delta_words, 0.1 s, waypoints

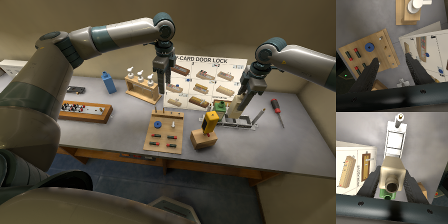R 339 499 447, 0 100 0, -12 0 -99, 52. L -15 452 518, 0 100 0, 35 0 94, 68. Base. Camera 661, 0 78 62, 100 0 0

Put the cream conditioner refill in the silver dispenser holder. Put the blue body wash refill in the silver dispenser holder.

R down 14 tipaway 0 close 10 L left 110 up 4 away 23 cw 5 B500500500
